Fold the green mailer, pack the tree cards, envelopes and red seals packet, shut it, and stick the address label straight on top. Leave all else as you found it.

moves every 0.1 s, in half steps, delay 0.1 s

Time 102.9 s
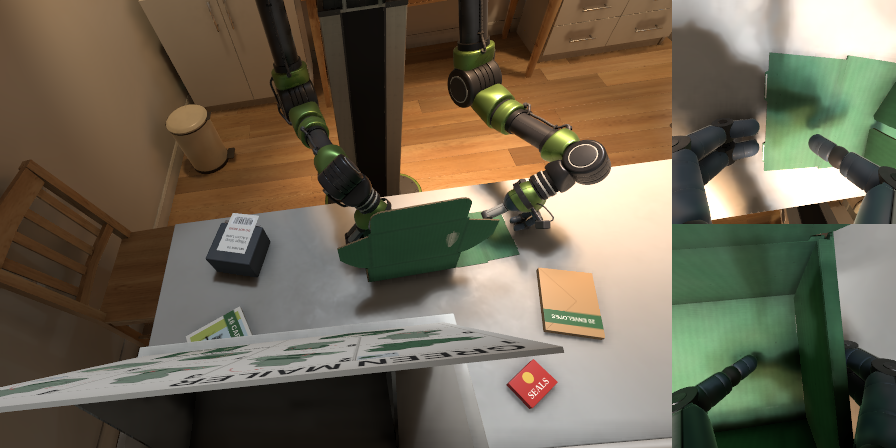C556 R501700354496594466401492490058t500464637i512539640m488539640e457654452 L582701366479598498403479488047t500533629i512468631m488469631e573652446

R496518501501500504500 L480512498
Rt500493503 L477496498
Rt500492503 L482486499
Rt500491503 L487468500
Rt500490503 L486454499
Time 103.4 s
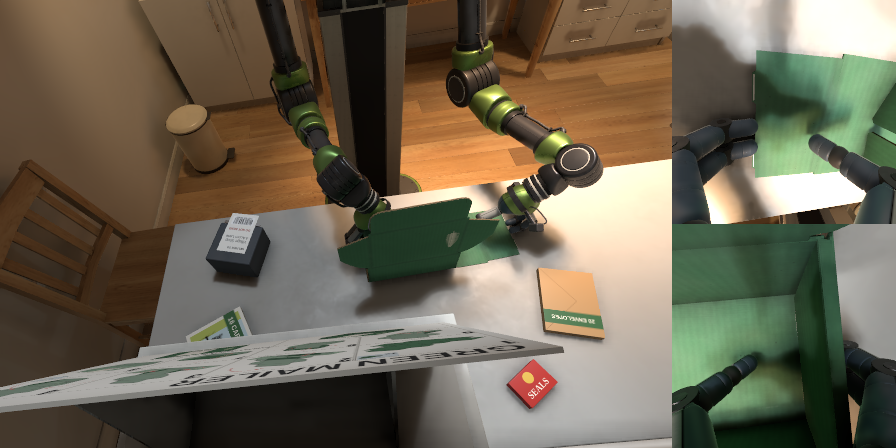C556 R501699354497594466401493490058t500464638i512539640m488539640e457654452 L579700366479598498403479488049t500533629i512466631m488466631e572652447

Rt500489504 L479444499i500502500
L472444497i500504499
R497520503t500488503 L463446496m500505499
Rt500487503 L455452495i500506499m500506499
L447458494i500507499m500507499
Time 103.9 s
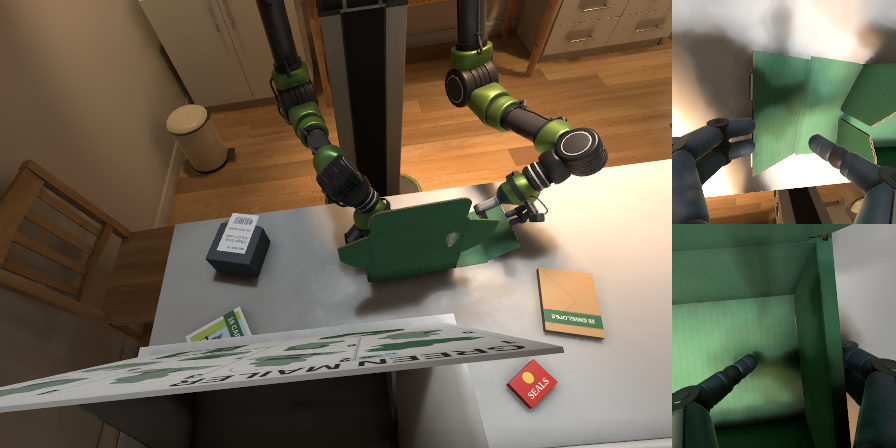C556 R501699354497594466401493490059t500463639i512539640m488539640e457654452 L574689365479598498403479488051t500533629i512465631m488465631e571652447

Rt500486503 L444466494i500507499m500507499
Rt500485502 L477484498i500507499m500507499
L528504503500500503500
Rt500485502 L568530507
L579552508i500499500m500499500
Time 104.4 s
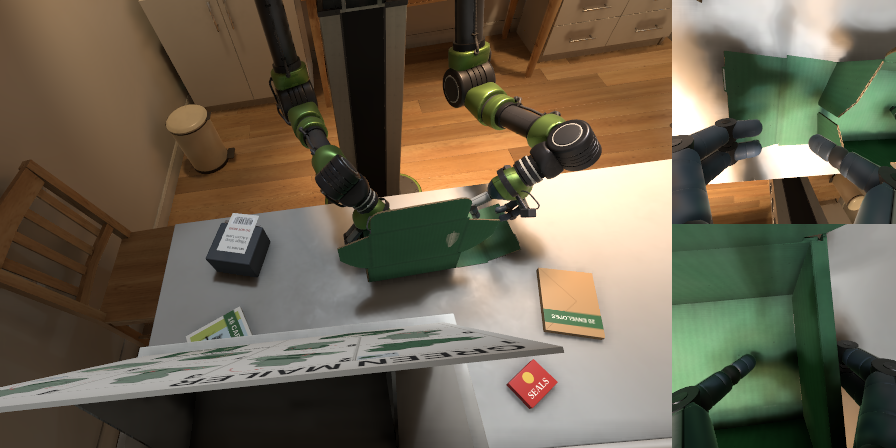C556 R500699354497594466401493490061t500461639i512539640m488539640e456654452 L573686365479598497403479488044t500533629i512472630m488472630e571652447

Rt500486502 L562576507i500497501m500497501
Rt500485502 L538590505
L498572501i500497501
L462536495
L444488494499500498500i500499500m500499500
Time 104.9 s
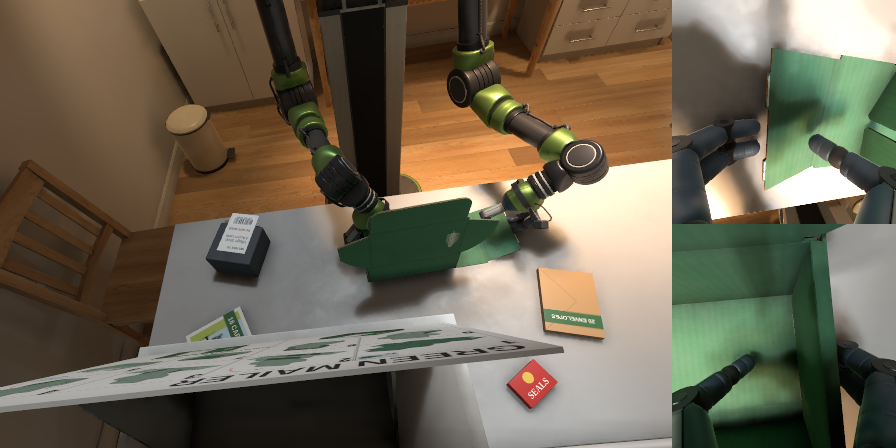C556 R500699354497594466401493490061t500461639i512539640m488539640e456654452 L579701366478598498403478488047t500533629i512469631m488469631e572652447

Rt500484502 L444452494493500498500
L452432495489500499500
L458424496484500500500
L455424495484500503500
Rt500483502 L452424495483500504500
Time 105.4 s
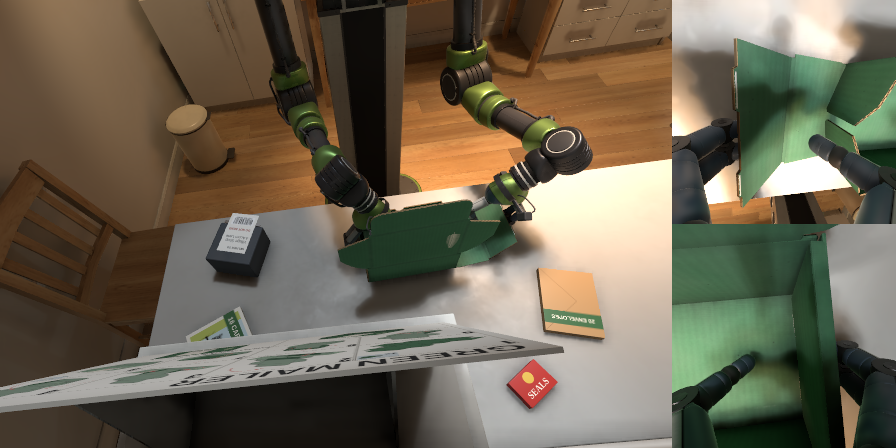C556 R500699354497594466401493490061t500461639i512539640m488539640e456654452 L568688364479597490403478490048t500533629i512468631m488468631e568654451

L447428494481502505500
L442434495479502506500i500501499
L435444493481502508500
L430450493482502509500i500502499
Rt500483501 L424458492483502511500m500501499
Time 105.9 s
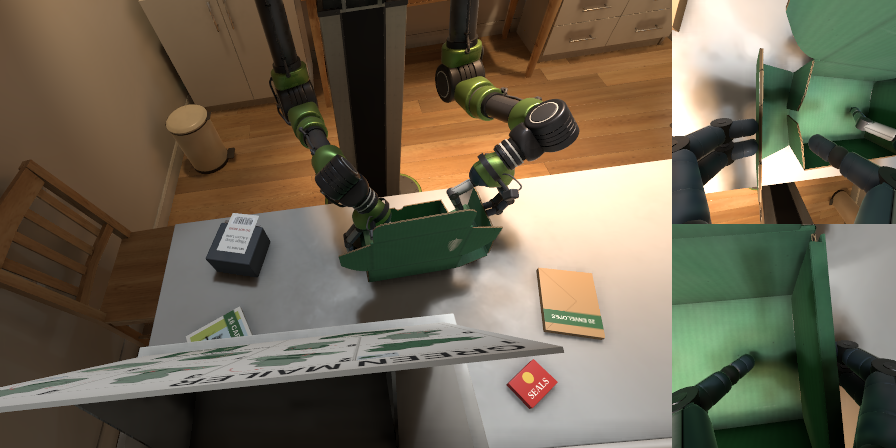C556 R500699354497594466401493490062t500460639i512539640m488539640e457654452 L557675363476595478404474494048t500533629i512468631m488467631e566654455

L421464492485502510500
L418472491488502510500m500502499
L417480493493502511500i500499500
L445484496494504515500
Rt500488502 L484484500492506522500m500502500
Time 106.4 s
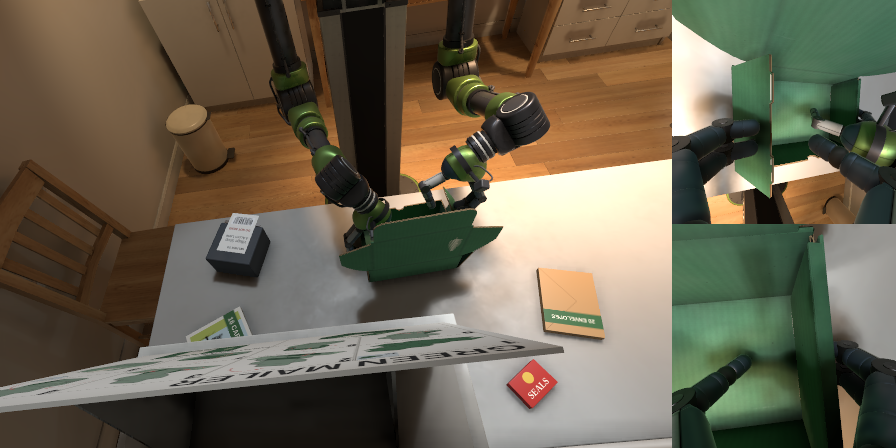C556 R501699354497594466401493490065t500457639i512539640m488539640e457654452 L540669361469590470406467498048t500533629i512469630m488468630e563655458

L535488505492508525500
Rt500489502 L573494508492508525500m500502500
Rt500490502 L596500510495506519500
Rt500490502 L603504509497504515500
Rt500491502 L603508507498504510500
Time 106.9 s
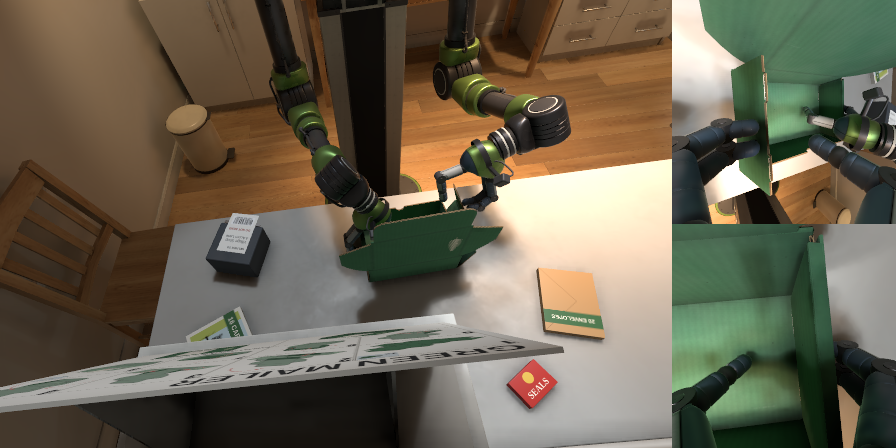C556 R501699354497594466401493490065t500457639i512539640m488539640e456654452 L551667363453582468412452504047t500533629i512468630m488469630e566655458

L602510505499502506500
Rt500491502 L600516506500502503500m500499500
Rt500492501 L600520506
L598528510498496501500
L596532510497488503500
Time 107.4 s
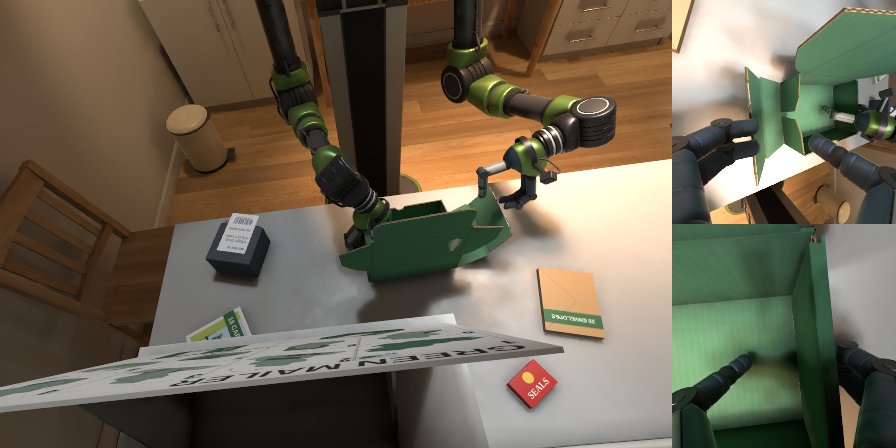C556 R501699354497594466401493490064t500458639i512539640m488539640e457654452 L572670364450580467414449506047t500533629i512468630m488469630e572654453

Rt500493502 L573528511497488503500
hold
Rt500493502 L514506501499496498500
Rt500493502
Rt500493502 L500500500
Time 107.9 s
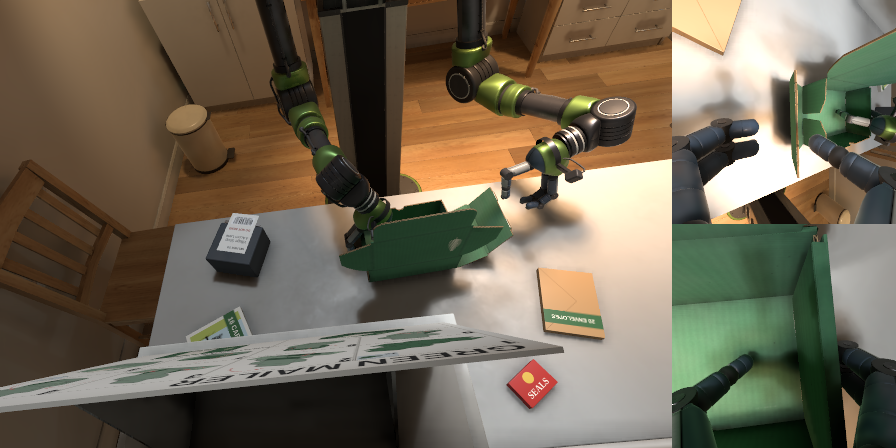C556 R501699354497594466401493490063t500459639i512539640m488539640e457654452 L581673365451579463415448502047t500533629i512468630m488469630e573654454

hold
Rt500494502
hold
L500500497
Rt500494502
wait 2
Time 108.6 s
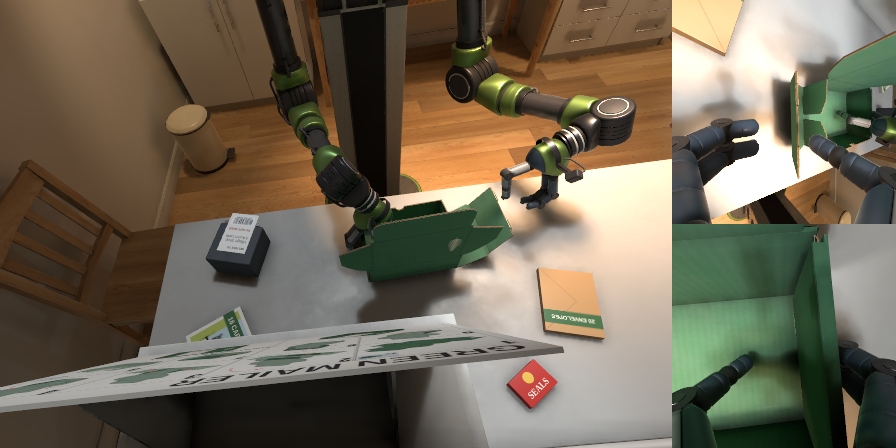C556 R501699354497594466401493490063t500459639i512539640m488539640e457654452 L582673365451579463414448502047t500533629i512468630m488469630e573654454

Rt500495502 L511522501
L523544502
L530562502502500499500
L527564501500502497500
Rt500495502 L510558497497504497500
Rt500495502 L489546493496508498500
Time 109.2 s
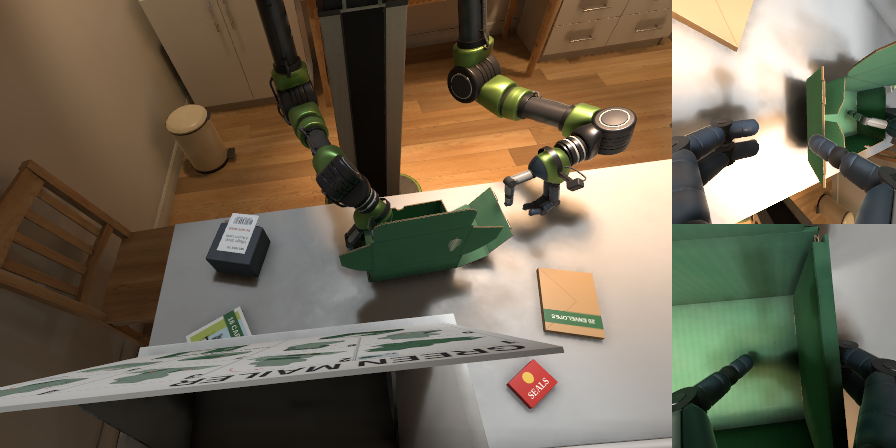C556 R501699354497594466401493490062t500459639i512539640m488539640e457654452 L586683365451579463414449502047t500533629i512468630m488469630e575653453

L464526488496510498500
Rt500495502 L445506486496510498500
L433492484495506497500
L429486485493504498500
L429484485492502499500
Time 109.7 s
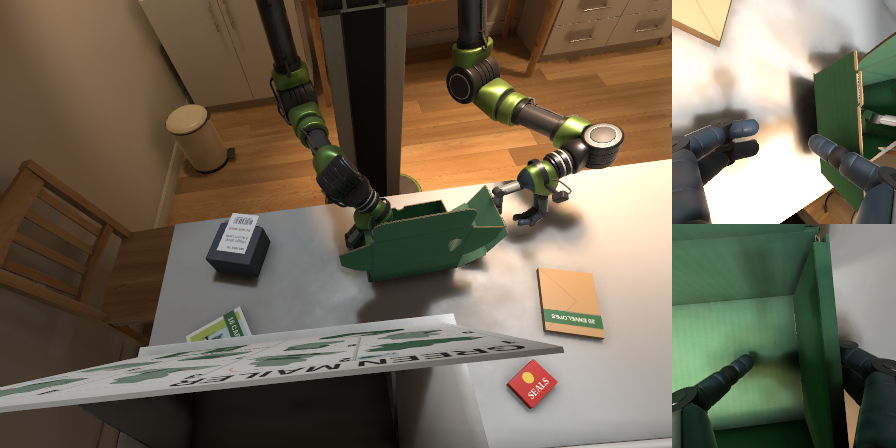C556 R501699354497594466401493490062t500460639i512539640m488539640e457654452 L578687363451579463414450509047t500533629i512468630m488469630e572654454

L429486485493500501500
L429486483492500499500
L429486483490500500500
Rt500496502 L431486481489500499500
L431488481487500500500
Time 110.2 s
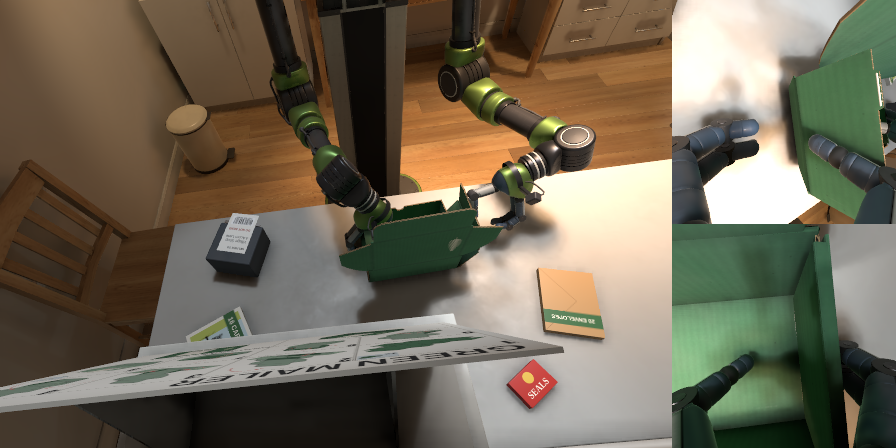C556 R501699354497594466401493490062t500460639i512539640m488539640e457654452 L563683359451577459414451512047t500532629i512468630m488469630e567655457

L429490483486500499500
L427496487486500499500
L430506493486500499500t500501501
L436516500487500500500
L456518502t500503501
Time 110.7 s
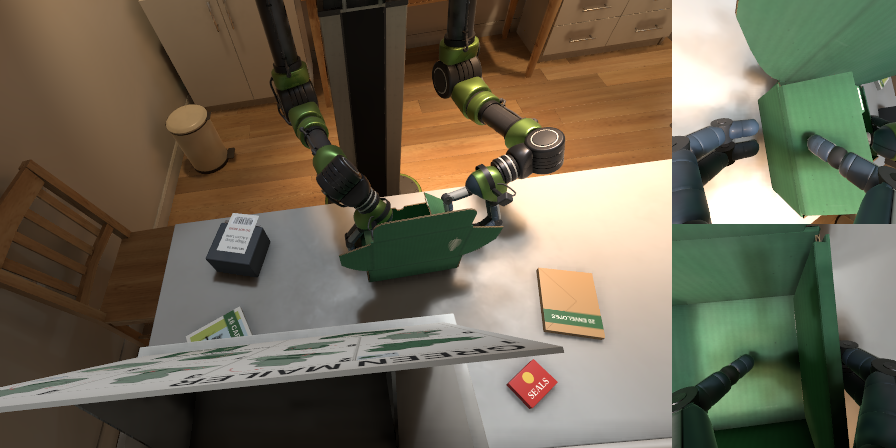C556 R501699354497594466401493490062t500460639i512539640m488539640e457654452 L549682356452573452413454517046t500531629i512468630m488469630e564655462

hold
L491506502t500503501
hold
hold
L499502498
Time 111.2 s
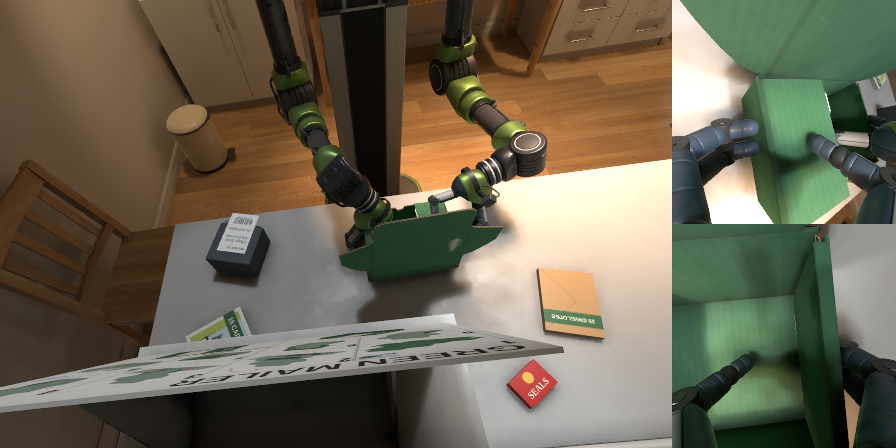C556 R501699354497594466401493490062t500460639i512539640m488539640e457654452 L544684357451571450413454518048t500534630i512468630m488469630e563655464

L499508496499496493500t500495500i500505500m500505500
L500520490496488483500
L500530484496482473500t500495500
L505534483494480467500t500495500i500505501m500505501
L505534483494478467500t500499500
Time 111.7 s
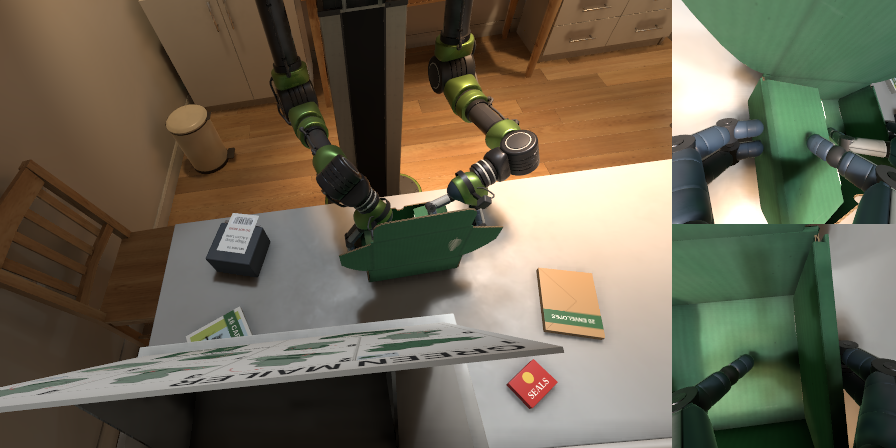C556 R501699354497594466401493490062t500459639i512539640m488539640e457654452 L545688355464576445407465512039t500530630i512473630m488474630e562656467

L507532484494478467500i500505500m500505500
Rt500497501 L507532484494476467500i500505500m500505500
L509530485494476467500i500505500m500505500
L508528488493478472500i500501500m500501500
L508526494492484478500t500492497i500503498m500503498
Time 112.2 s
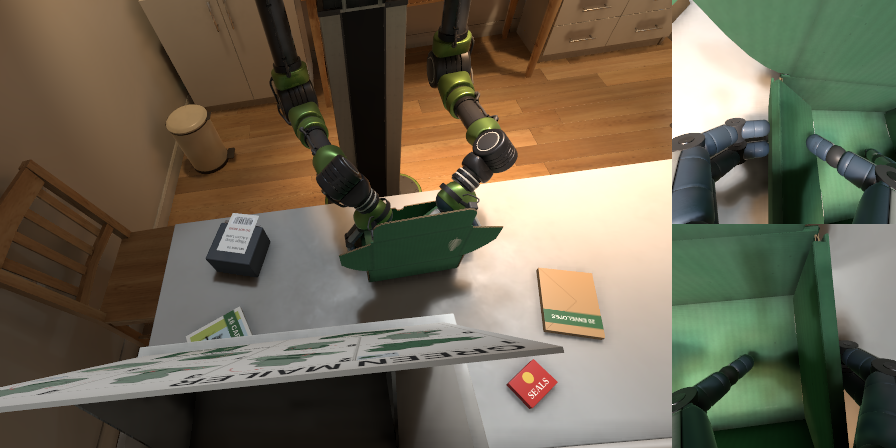C556 R501699354497594466401493490062t500459639i512539640m488539640e457654452 L547694351492578438401488497034t500530630i512479631m488480631e561656472

Rt500497502 L507522497494490487500t500486494i500507496m500507496
L509514498t500482491i500511495m500511495
Lt500487493
Lt500489495i500509497m500509497
Lt500490496m500508498
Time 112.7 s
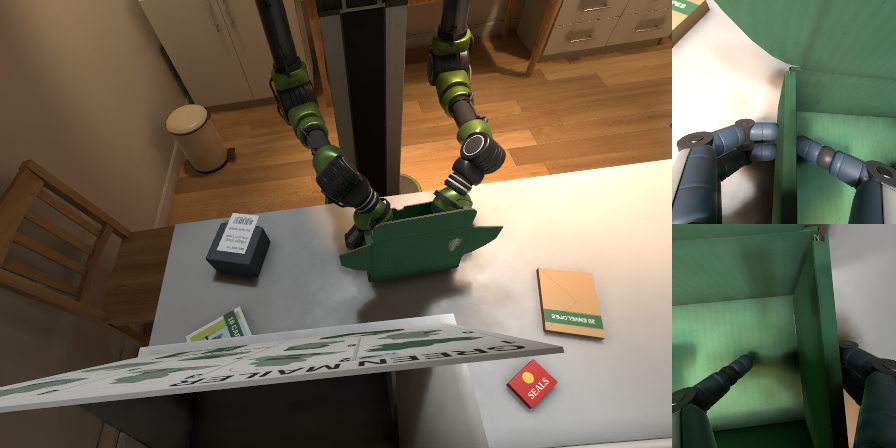C556 R501699354497594466401493490063t500459639i512539640m488539640e457654452 L548697351500577436400494493013t500518624i512488627m488488627e561655474

R500500500500500500500t500498502 L500500500500500500500t500490496i500507498m500508498
Lt500489496m500508498
Lt500489495i500508498m500508497
Lm500509497
Lt500489494i500509497m500510496
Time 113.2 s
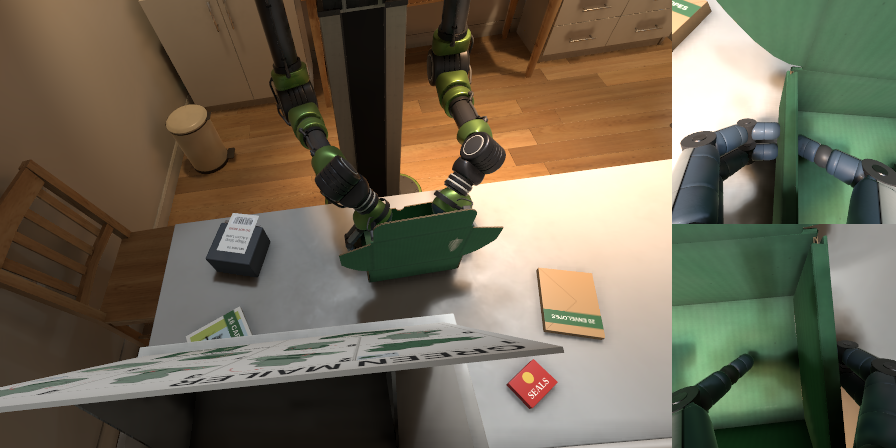C556 R501699354498594466401494490063t500459640i512539640m488539640e457654452 L548697350501577436400495492010t500516626i512489628m488489628e561656474

Rt500499500
hold
R500510503502502506500 L498500501
R497518503504504512500t500499500 L499498498
R495522504504504515500t500499500 L499500498498502501500
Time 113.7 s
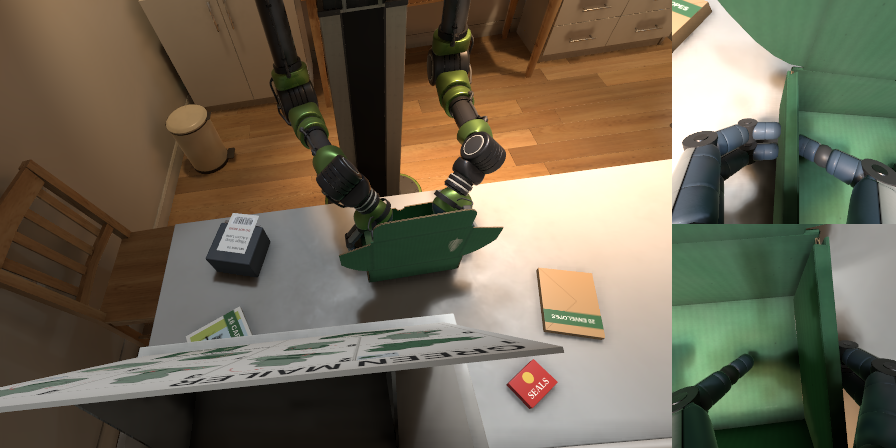C556 R502699354496594466401492490062t500459639i512539640m488539640e457654451 L549697351501577436400495492010t500516626i512489628m488489628e561655474

Rt500499500 L502500499
L503502497
Rt500500501 Lt500487493i500509496m500510496
L500502497500498500500
Rt500500502
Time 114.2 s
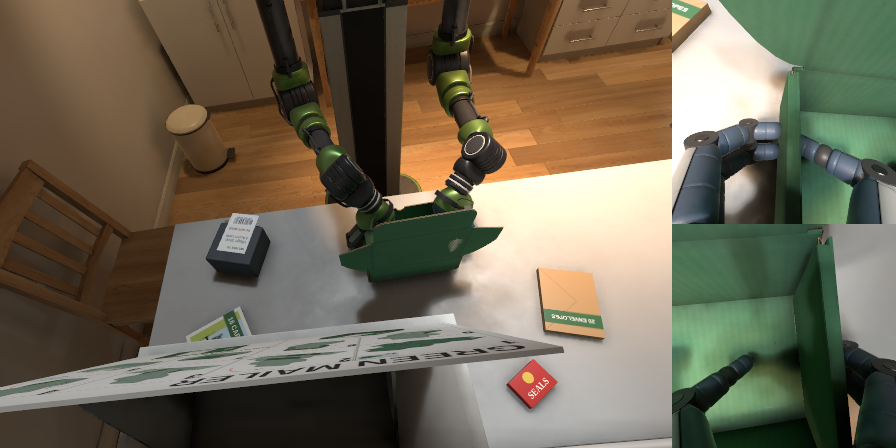C556 R502699354494594467401491492063t500459638i512539640m488539640e457654451 L549697351501576436400495493009t500516627i512490628m488490628e561655474

L500502497500496497500
Rt500501502 L500504497500496497500
L500504497502496496500
Rt500501502 L500506497501496494500
L500506497501494494500
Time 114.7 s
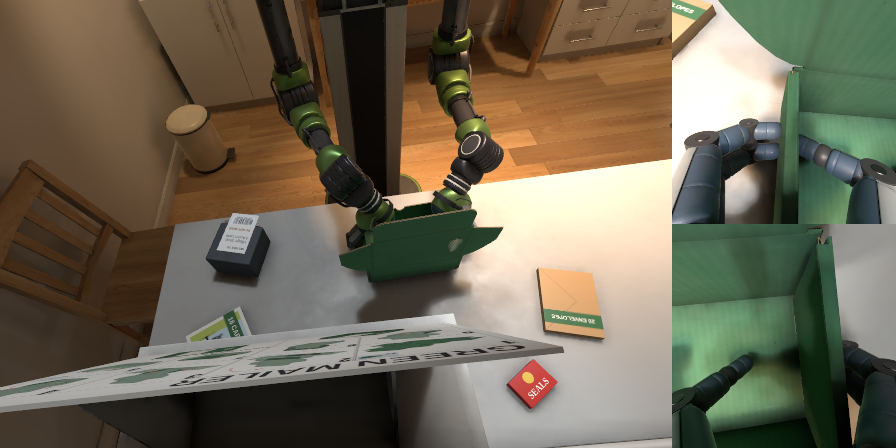C556 R502699354494594467401491492063t500459638i512539640m488539640e457654451 L549697351504577436401498490008t500516627i512490628m488490628e562655474

Rt500501503 L500506497501494494500
hold
hold
Rt500501502 L500506497
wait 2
L500512497500498497500
Rt500501501 L500516497502496496500
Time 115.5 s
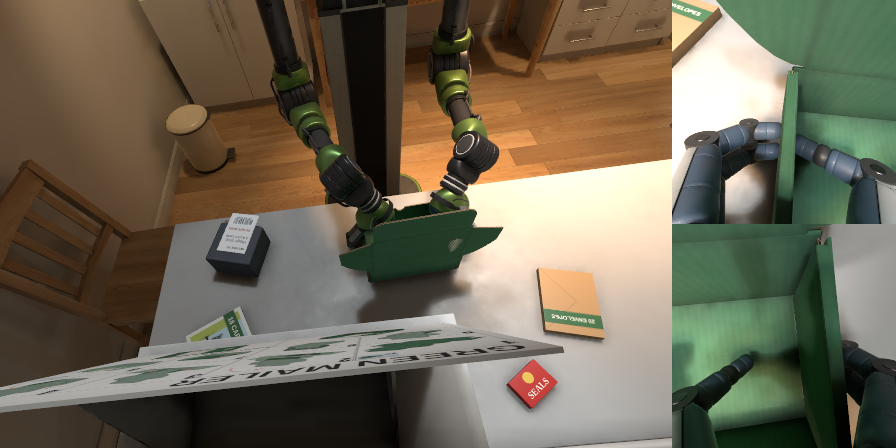C556 R502699354494594467401491492062t500460639i512539640m488539640e457654451 L549697351508577436401500488008t500515626i512490628m488490628e562655474

L500522497502496496500t500490494
L500526497
L502528499500496497500
L500532500t500493497m500508497
L499534498500498497500
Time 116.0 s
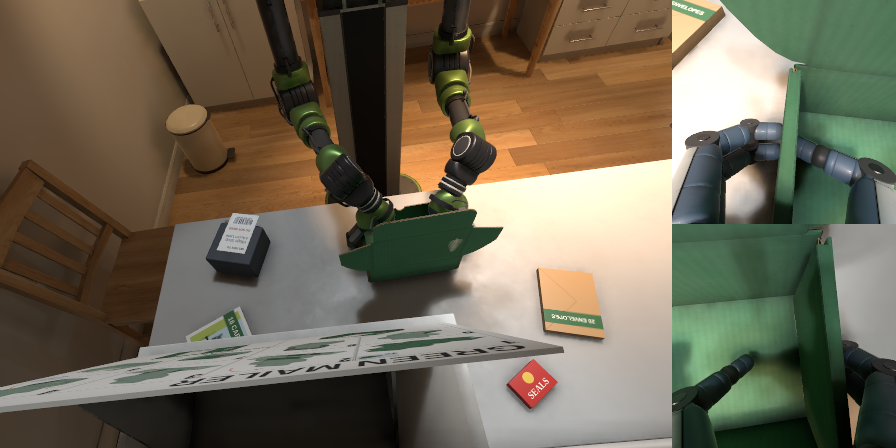C556 R502699354494594467401491492062t500460639i512539640m488539640e457654451 L549698350511577437401503485004t500512624i512491627m488491628e562655474

L499536498500498497500t500492498m500508497
L499536498
L499536498
Rt500502501
hold
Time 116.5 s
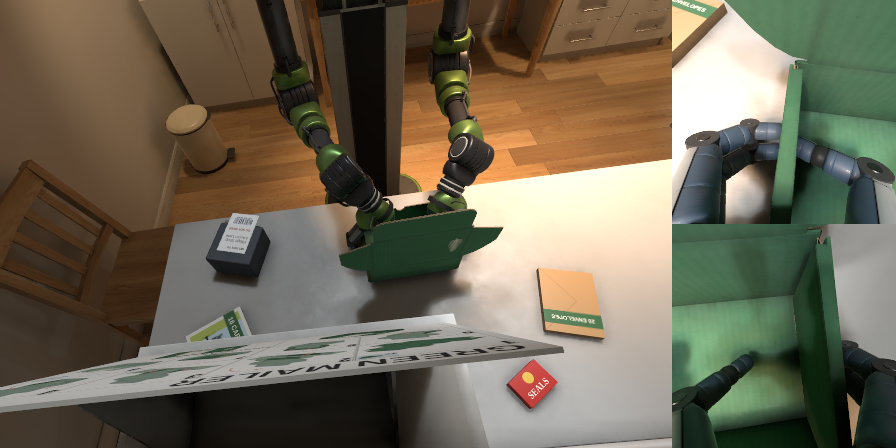C556 R502699354494594467401491492062t500460639i512539640m488539640e457654450 L549699350513577438401504484004t500512625i512491628m488491628e562655473

hold
hold
hold
R494520502t500502500i500499500m500499500 L499528498t500495498i500505499m500506498
R495516504502500506500t500505500i500496500m500497500 L500522500499500498500t500499500i500501500m500502500
R497512503501500504500t500508499i500494499m500495499 L500516500t500501500i500499500m500499500
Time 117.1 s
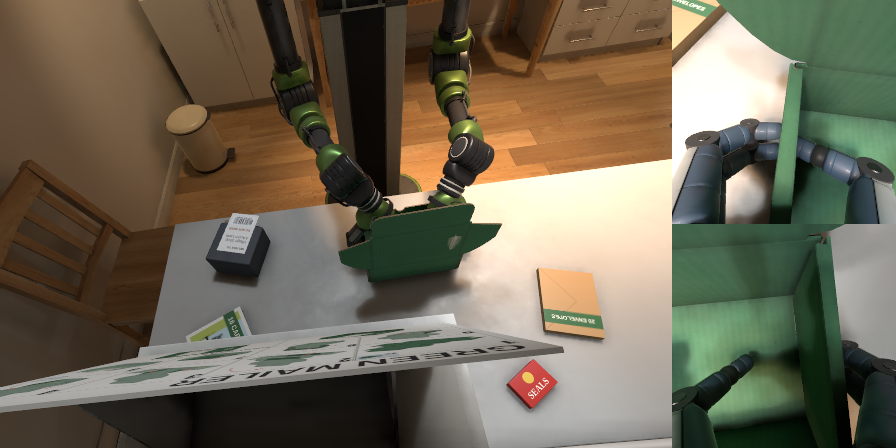C556 R502699354494594467401491492062t500460639i512539640m488539640e457654451 L549699351513577438401504484004t500512625i512491628m488491629e562656473

R497508503t500501499i500500499m500500499 L500510500498500501500t500502500i500498500m500498500
R497504503500500503500t500501499m500501499 L500504500t500503500i500497500m500497500
R500498503t500499499i500502499m500502499 L500498500t500506501i500493500m500493500
R500488503 L500496500t500516502i500483501m500482500
R501474504 L500490503t500523514i500476510m500476509
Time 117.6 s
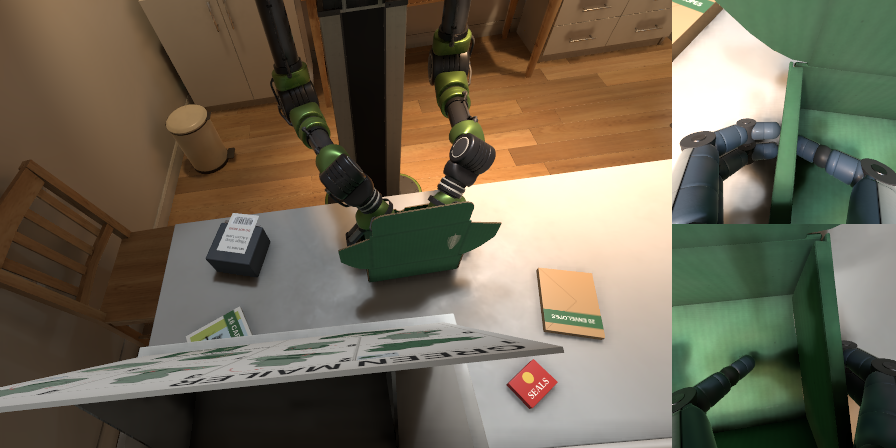C556 R501699354493594467401490493060t500461637i512538639m488538639e457654451 L549699351512578439401503484015t500518626i512485628m488485629e562656474

R500454513 L499472514t500517511i500480510m500480509
R499438527 L496448527t500510507
R497424541 L496426539i500495502
R495414551 L495412548
R493410555500500500500 L494410556t500501500
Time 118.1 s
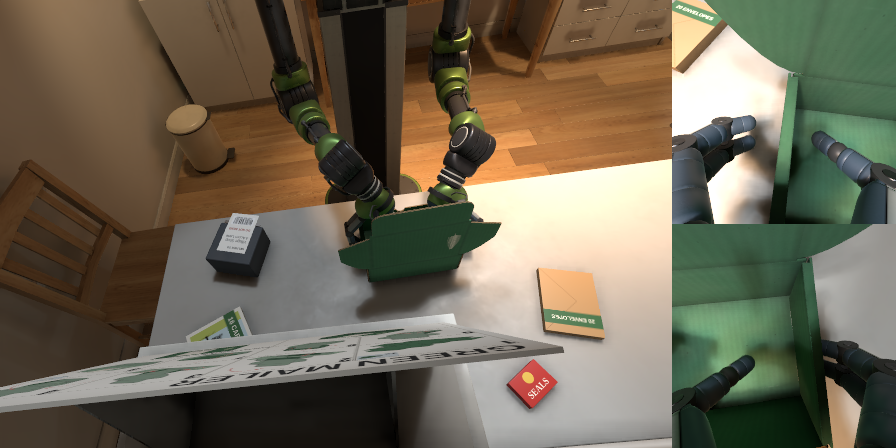C556 R501688358493594466401490492060t500461637i512538638m488538639e456655454 L549690355512577438401503484058t500538637i512463638m488463638e562655479

R488414556499500498500 L497412559501500502500
R471434550491496489500 L504428569509506508500
R447456540482490481500 L515444576517510515500
R430472534475488472500 L524458584524514520500
R427478528473488470500 L524464581524516520500
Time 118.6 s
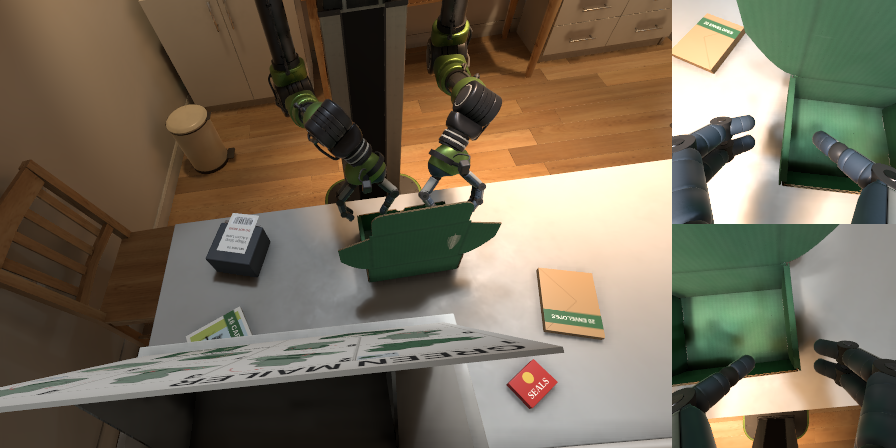C556 R497674367498593462401494491060t500461637i512538638m488538639e453655461 L549675367508580441401500487059t500538637i512462638m488463638e562654485

R447484520480492478500 L518476560517512515500
hold
R493498503
hold
hold
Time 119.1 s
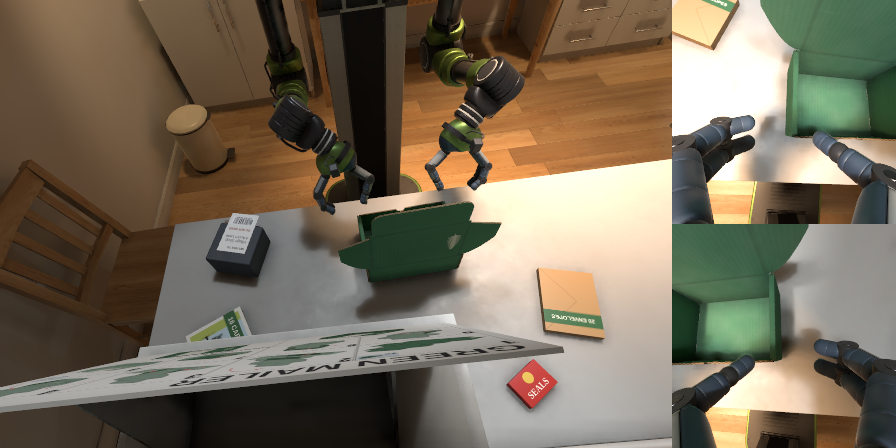C556 R488671371514586451401507485060t500461637i512538638m488538639e450655474 L552670378496586449401492494059t500538637i512462638m488463638e559654487

hold
B500496500
B501484500
B502468500
B503454499
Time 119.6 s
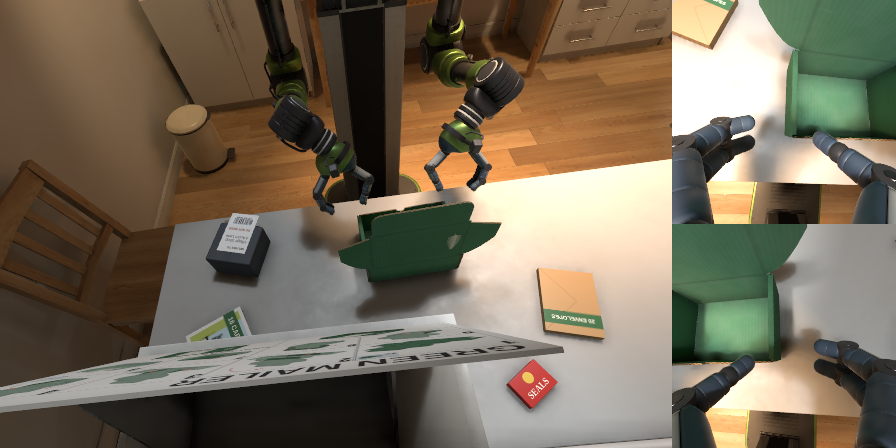C556 R485670370513586451401506485060t500461637i512538638m488538639e444655474 L549671377496586449401491494059t500538637i512462638m488463638e553654486

B504446499
B504445499
B503452500
B502466500
B501483500
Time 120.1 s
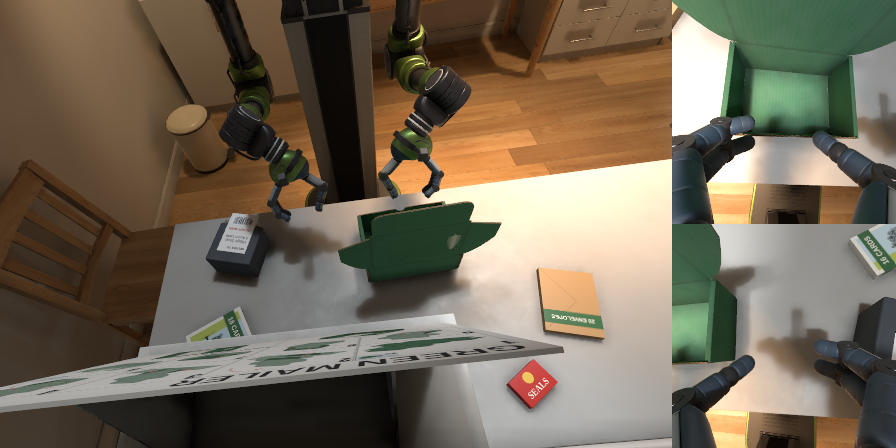C556 R456671368514586451401507485060t500461637i512538638m488538639e419655472 L520670375497586450400493494059t500538637i512462638m488463638e528654484

hold
hold
hold
hold
hold
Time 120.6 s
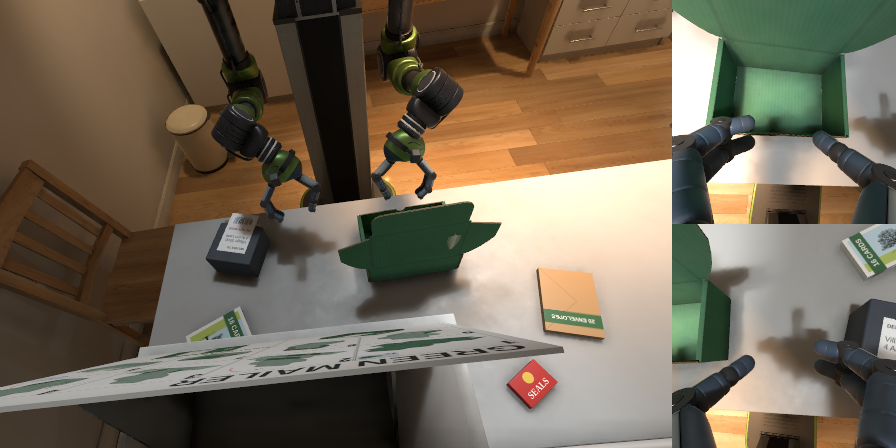C556 R457671368513586451401506485060t500461637i512538638m488538639e418655472 L521671375496586449401491494059t500538637i512462638m488463638e527654484

hold
hold
hold
hold
hold
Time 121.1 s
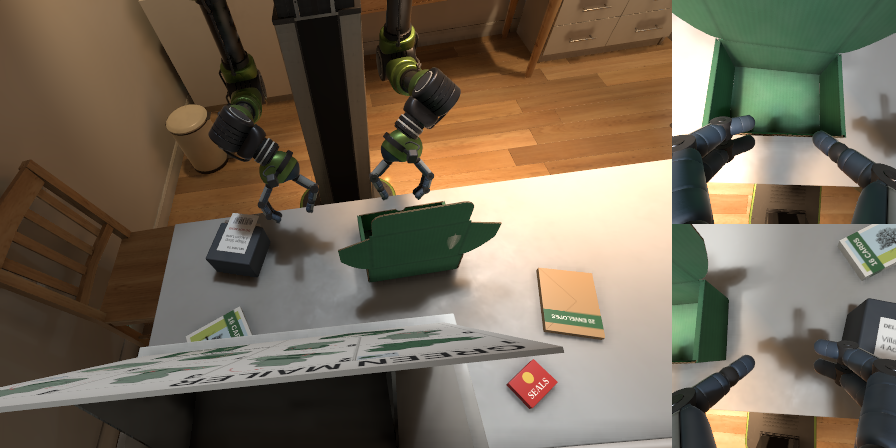C556 R456671368513586451401507485060t500461637i512538638m488538639e418655472 L520671375496586449401492494059t500538637i512462638m488463638e527654484

hold
hold
R490508462511498507500t500494508i500503507m500504507 L536496499498500501500
R481518423519496513500t500489508i500513508m500513508 L574494499495498504500
R463522391521492516500t500480507i500522507m500517506 L604494498493498503500
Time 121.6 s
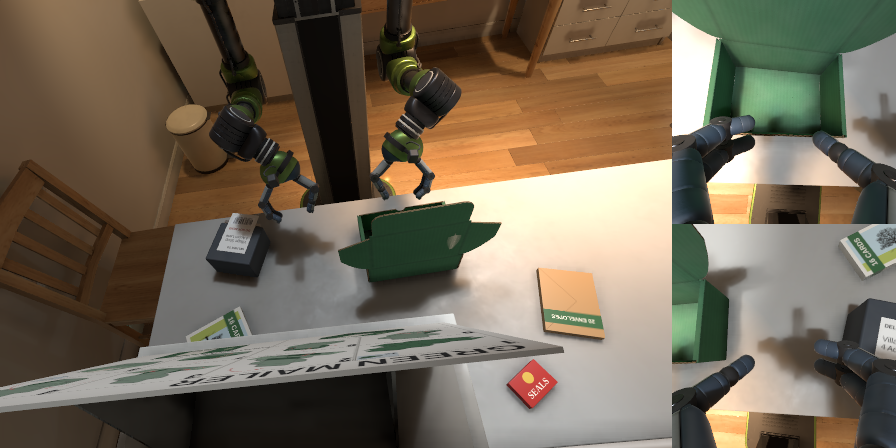C556 R455672365512588453401505485067t500457641i512541642m488542643e419656464 L522670375496586449401491494059t500538637i512462638m488463638e526654483

R448522385520490515500t500474502i500522503m500523502 L611496495493498503500
R432516390513486510500t500476500i500519501m500524500 L613494496493498503500
R420510395505484506500t500485500i500513500m500517500 L611492497494496502500
R412508401500482503500i500509500 L611492500494496502500
R408506402498480501500t500498500i500504499 L612492499494496502500
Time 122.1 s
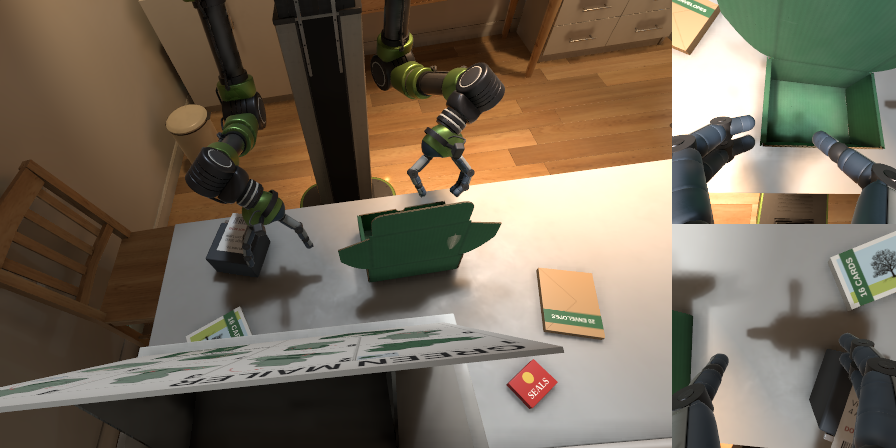C556 R443676342508593464403499476126t500426645i512571647m488573646e419652437 L546669374494583444401488493059t500538637i512462638m488463638e525655474

R405506402497480500500 L612492499493498503500
R404506400494480499500 L607494498494498502500
R403508399494480499500i500501500 L576494498497498503500
R404506400496480501500 L540496501
R404506400496480501500
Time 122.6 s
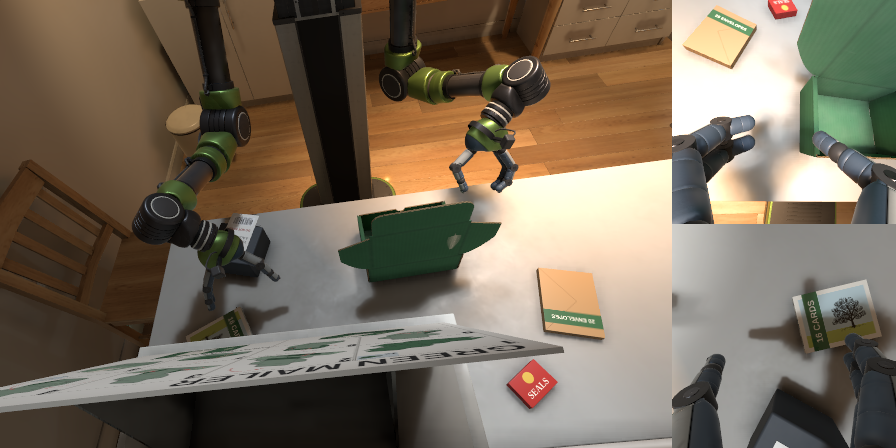C556 R425678322514592463407499463126t500425645i512574646m488574647e413644420 L565668373492580441401485492059t500538637i512462638m488463638e531656466

R407504408496482501500
R433504436497488500500
hold
hold
R501496502498500501500
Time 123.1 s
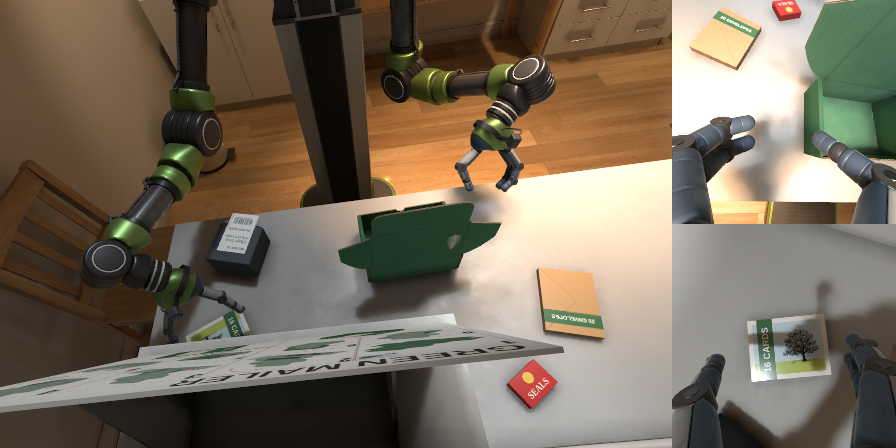C556 R409679305518591464412499453126t500425645i512574647m488574647e404630401 L567668373493580441402485492059t500538637i512462638m488463638e531656465

hold
hold
L500500500
hold
hold
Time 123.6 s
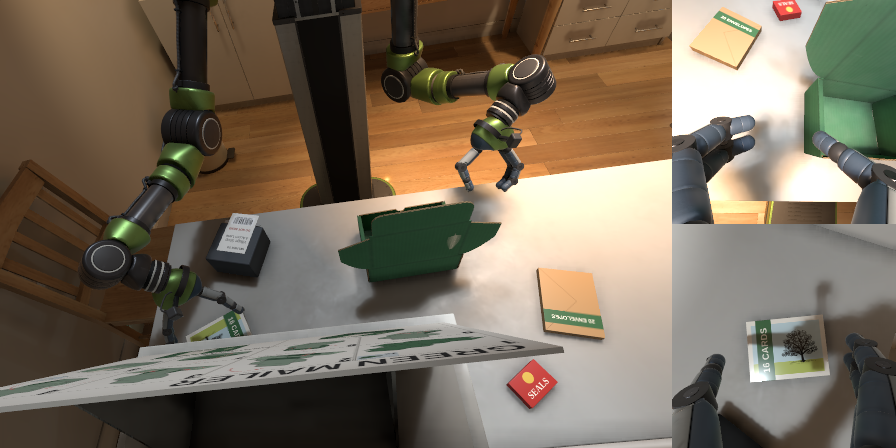C556 R409679305518591463412498453126t500425645i512574647m488574647e404630402 L567668373493580441402485492059t500538637i512462638m488463638e531656465

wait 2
Rt500495498i500504498m500505498
R501498502t500486492i500514492m500514492
Rt500478486i500523486m500523486
Rt500478484i500523484m500523484
Rt500485488i500516488m500516488
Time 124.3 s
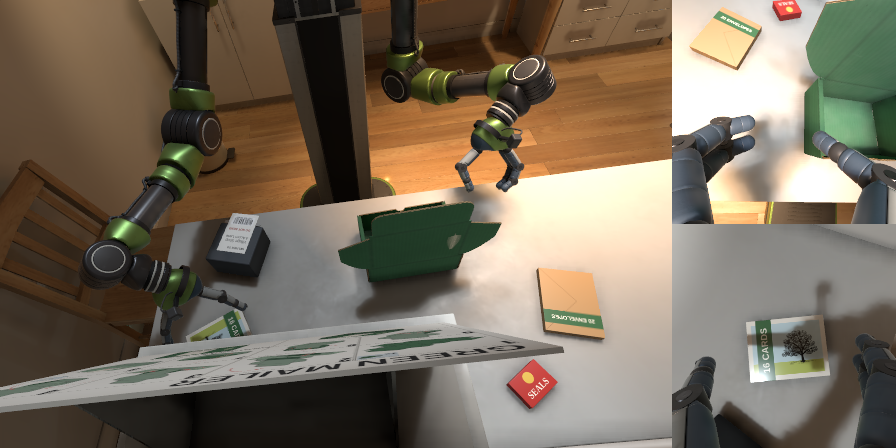C556 R409679305518591463412498453126t500408636i512590638m488590638e404630402 L567668373493580441402485492059t500538637i512462638m488463638e531656465

hold
R500498503
hold
Lt500501501m500499501
Lt500510503i500490503m500490503
Lt500532504i500469504m500469504
Lt500547498i500452498m500452498
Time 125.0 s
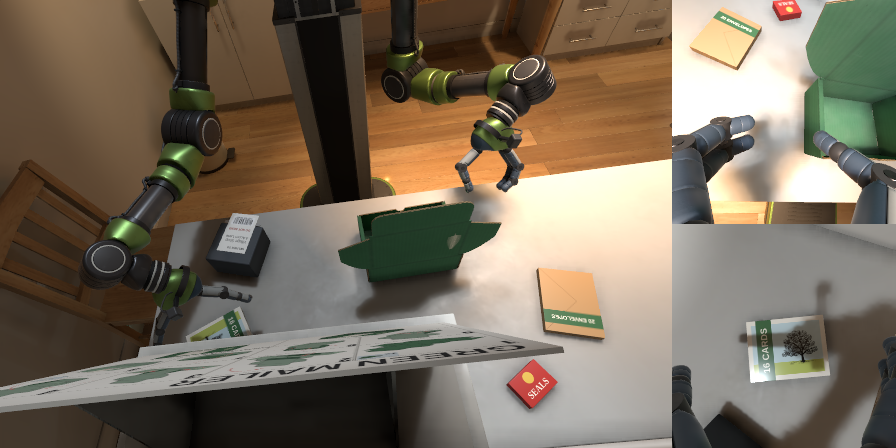C556 R409679305518591463412498453126t500398628i512600630m488600630e404630402 L567668373493580441402485492070t500544639i512457640m488457641e531656465

Lt500552487i500448488m500448488
Lt500535485i500466487m500467487
Lt500518489i500482489m500482489
hold
hold
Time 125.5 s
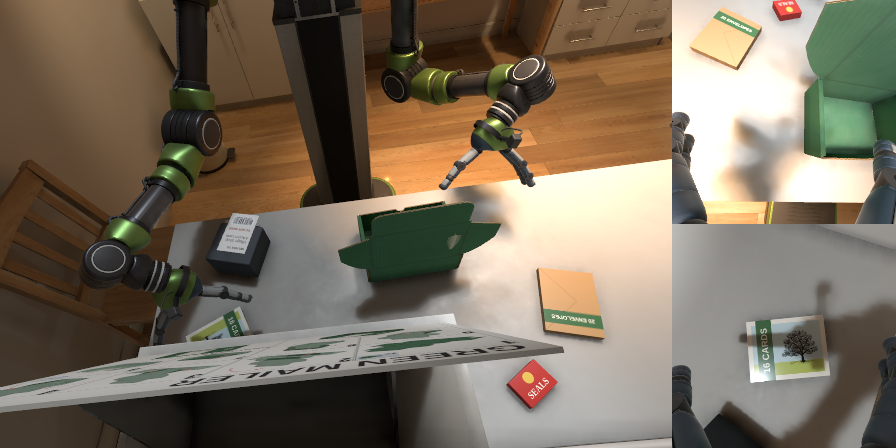C556 R409679305518591463412498453126t500398628i512600630m488600630e404630402 L567668373493580441402485492126t500602628i512400630m488400630e531656465

R502532499503500500500t500505503i500495503m500495503 Lt500496503i500505503m500505503
R502564493505502503500t500513509i500488508m500488508 Lt500487509i500513508m500513508
R504586492508502504500t500506505i500495504m500495504 Li500513508m500513508
R502584490507502505500t500502502i500498501m500498501 Lt500489507i500512508m500512508
R504578492505502503500t500504502i500498500m500498500 Lt500490507i500512508m500512508
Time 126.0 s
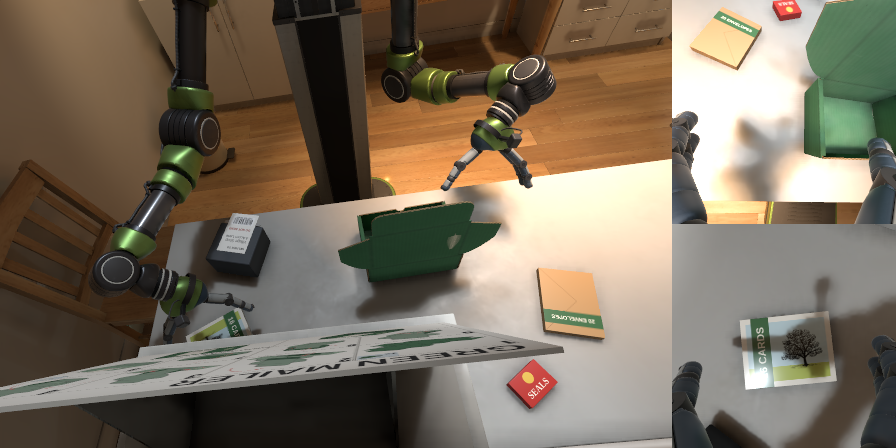C556 R410689304516593466412498453126t500407634i512593635m488593635e404626398 L567668373493580441402485492126t500592635i512412638m488410636e531656465

R503568495505500503500t500501500i500498500m500498500 Lt500488508i500511507m500512508
R503546497t500502501i500497502m500497502 Lt500489507i500512506m500512507
Rt500507504i500495503m500495503 Lt500488505i500512503m500512504
Rt500519509i500487507m500487507 Lt500488503i500511502m500512502
Rt500503502i500497502m500497502 Lt500490502i500513501m500512501
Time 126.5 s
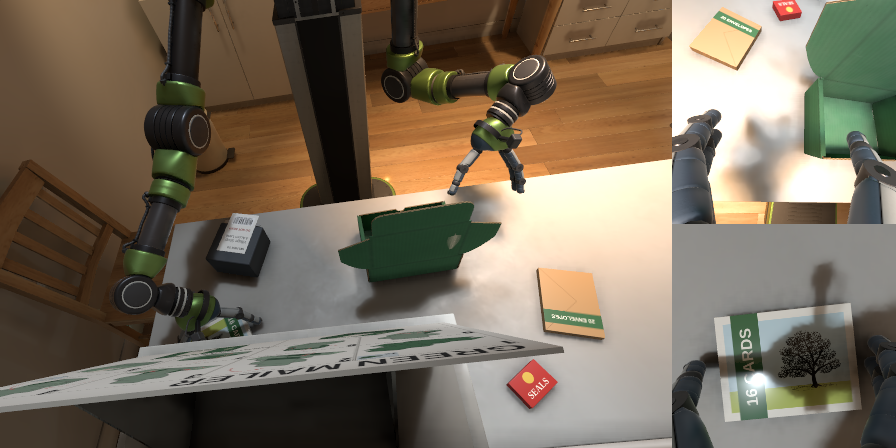C556 R410701302515594469412499453126t500412637i512588637m488588637e404619392 L567668373493580441402485492126t500575645i512430646m488428646e531656465

Rt500508504i500493504m500493504 Lt500487500i500512500m500512500
Rt500490496i500505498m500505498 Lt500488500i500511500m500512500
Lt500489500i500511500m500511500
Rt500493496m500505497 Lt500489500i500511500m500512500
R501496504 Lt500489500i500511500m500512500
